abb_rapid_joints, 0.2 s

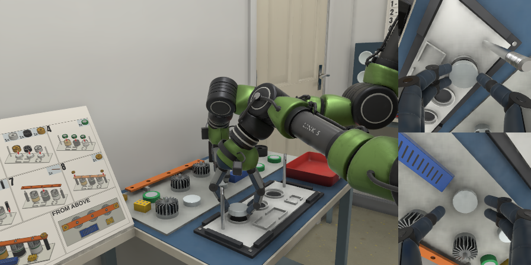R joints -36 17 85 -40 -91 -106, 538 19 43, 0 0 -100, -74 67 0, 60, tips 0 -39 145, 12 38 146, -12 38 146. L joints -24 -19 123 -32 -79 -127, 387 147 39, 0 -1 -100, 87 50 0, 37, tips 0 27 145, 12 -27 146, -12 -27 147. Torso joints 650. Base. Camera 2 701 375, 64 -73 -24, -75 -66 -4
T_ROB_R: MoveAbsJ [-36.5,16.9,84.6,-39.7,-91.2,-106.0], vmax, fine, tool0;
T_ROB_R: g_MoveTo 59.7;
T_ROB_R: Set_thumb [0.0,-38.9,145.2];
T_ROB_R: Set_index [11.5,37.9,146.4];
T_ROB_R: Set_middle [-11.5,37.9,146.4];
T_ROB_L: MoveAbsJ [-24.3,-18.9,122.9,-31.9,-78.9,-126.6], vmax, fine, tool0;
T_ROB_L: g_MoveTo 36.9;
T_ROB_L: Set_thumb [0.0,26.9,144.9];
T_ROB_L: Set_index [11.5,-27.1,146.4];
T_ROB_L: Set_middle [-11.5,-27.1,146.6];
Set_torso [649.8];
Set_base [0.0,0.0,0.0];

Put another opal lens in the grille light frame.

T_ROB_R: MoveAbsJ [-36.5,16.9,82.7,-39.6,-89.7,-104.8], vmax, fine, tool0;
T_ROB_R: g_MoveTo 51.9;
T_ROB_R: Set_thumb [0.0,-32.9,145.2];
T_ROB_R: Set_index [11.5,32.9,146.4];
T_ROB_R: Set_middle [-11.5,32.9,146.4];
T_ROB_L: MoveAbsJ [-24.2,-19.1,122.3,-31.9,-78.2,-126.3], vmax, fine, tool0;
T_ROB_L: g_MoveTo 21.6;
T_ROB_L: Set_thumb [0.0,17.3,142.8];
T_ROB_L: Set_index [11.5,-19.9,144.5];
T_ROB_L: Set_middle [-11.5,-19.9,145.2];
Set_base [0.1,-0.1,0.0];
